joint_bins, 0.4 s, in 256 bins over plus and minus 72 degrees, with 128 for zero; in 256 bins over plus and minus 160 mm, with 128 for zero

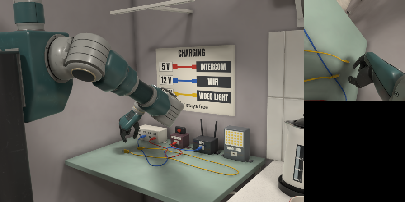R joints 54 22 -56 68 84 -78 -117, 600 -9 61, 42 20 -88, -73 65 -20, 17, tips 15 24 124, 15 69 125, 6 43 74, -10 40 66, -22 39 59. Torso joints 853. Base. Camera -595 -589 455, 92 36 -17, 35 -93 -5

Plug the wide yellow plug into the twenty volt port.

129 124 130 113 142 107 90 43 128 128 128 128 128 128 128 128 128 128 128 128 128 128 128 128 128 128 128
